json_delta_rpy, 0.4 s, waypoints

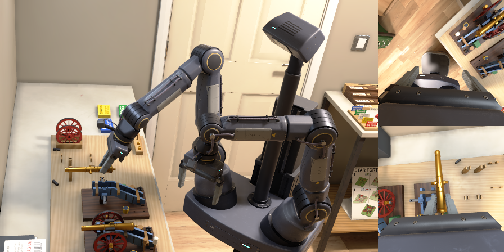R 356 -440 143, 31 -30 -91, -70 -71 0, 23. L 371 -65 251, 0 0 -100, 0 -100 0, 110. Base. Camera 1512 482 1208, -76 -41 -50, -54 83 14

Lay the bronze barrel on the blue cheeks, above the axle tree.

{"right": {"position": {"x": -0.1, "y": 61.0, "z": -12.0}, "rotation": {"roll": -0.1, "pitch": 0.3, "yaw": -0.4}, "grip": 0.00}, "left": {"position": {"x": 0.3, "y": 0.1, "z": -0.1}, "rotation": {"roll": -0.1, "pitch": -0.1, "yaw": 0.0}}}
